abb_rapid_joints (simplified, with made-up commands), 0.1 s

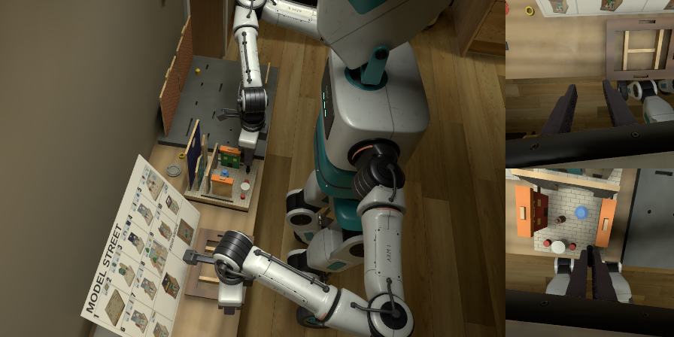R joints 99 15 -106 116 93 -74 109, 325 -16 84, 0 0 -100, -18 -98 0, 8. L joints 102 88 -95 113 93 -96 25, 360 441 158, 0 0 -100, 0 -100 0, 45. Torso joints 358. Base. Camera 360 806 1207, -3 -57 -82, -100 -3 6
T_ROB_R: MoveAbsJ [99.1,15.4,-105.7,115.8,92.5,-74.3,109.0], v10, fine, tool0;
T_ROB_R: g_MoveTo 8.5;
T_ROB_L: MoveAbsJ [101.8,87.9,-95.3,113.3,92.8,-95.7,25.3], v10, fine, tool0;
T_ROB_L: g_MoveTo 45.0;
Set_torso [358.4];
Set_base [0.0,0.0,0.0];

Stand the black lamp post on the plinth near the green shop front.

T_ROB_R: MoveAbsJ [98.5,15.3,-106.2,115.7,91.8,-73.9,109.2], v30, fine, tool0;
T_ROB_R: g_MoveTo 0.0;
